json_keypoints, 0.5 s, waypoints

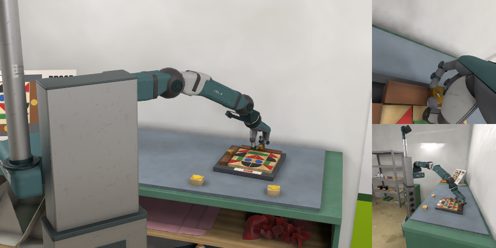R 178 -778 42, 0 -1 -100, 12 -99 1, 5, tips 15 32 106, 25 60 107, 6 44 65. Base. Camera -1351 441 821, 82 -47 -33, -50 -87 2
{"arm": {"points": [177.3, -777.3, 161.5, 176.2, -765.8, 41.5, 179.3, -790.3, 41.6], "thumb": [15.2, 32.0, 105.9], "index": [25.0, 59.7, 106.7], "middle": [6.4, 43.6, 64.6]}, "base": [0.0, 0.0, 0.000]}

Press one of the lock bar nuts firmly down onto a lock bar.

{"arm": {"points": [159.4, -780.9, 161.2, 174.4, -771.6, 42.1, 173.6, -791.6, 42.1], "thumb": [20.0, 51.3, 97.0], "index": [22.1, 40.7, 97.6], "middle": [6.5, 44.6, 62.9]}, "base": [0.1, 0.0, 0.001]}
